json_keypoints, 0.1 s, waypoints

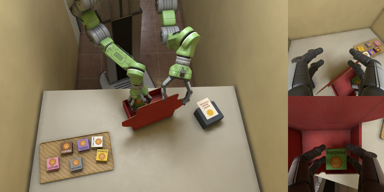R 475 -100 106, 31 0 -95, 0 -100 0, 50, tips 18 -33 146, 18 33 147, -18 35 147, -18 -34 147. L 612 -12 389, 63 -44 -64, -57 -82 0, 68, tips 18 42 147, 18 -42 147, -18 -42 147, -18 42 147. Base. Camera 934 -337 1288, -38 21 -90, 39 92 5
{"right": {"points": [438.5, -99.0, 220.0, 475.3, -64.3, 105.6, 475.1, -134.7, 105.9], "thumb": [18.4, -33.1, 146.3], "index": [18.4, 33.3, 146.9], "middle": [-18.4, 34.5, 146.7], "ring": [-18.4, -34.4, 146.7]}, "left": {"points": [536.7, 40.9, 465.7, 586.8, -47.9, 388.7, 637.1, 24.0, 388.6], "thumb": [18.4, 42.1, 146.9], "index": [18.4, -41.7, 146.8], "middle": [-18.4, -41.7, 146.8], "ring": [-18.4, 41.8, 146.8]}, "base": [0.0, 0.0, 0.000]}

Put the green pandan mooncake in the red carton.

{"right": {"points": [438.2, -99.5, 192.5, 475.2, -64.7, 78.2, 475.0, -135.1, 78.4], "thumb": [18.4, -33.3, 146.3], "index": [18.4, 33.6, 147.0], "middle": [-18.4, 21.7, 144.7], "ring": [-18.4, -22.4, 144.7]}, "left": {"points": [536.9, 40.4, 465.9, 586.6, -48.7, 388.9, 637.3, 23.7, 388.4], "thumb": [18.4, 42.0, 146.9], "index": [18.4, -42.0, 146.9], "middle": [-18.4, -42.0, 146.9], "ring": [-18.4, 42.0, 146.9]}, "base": [-0.1, 0.1, 0.000]}
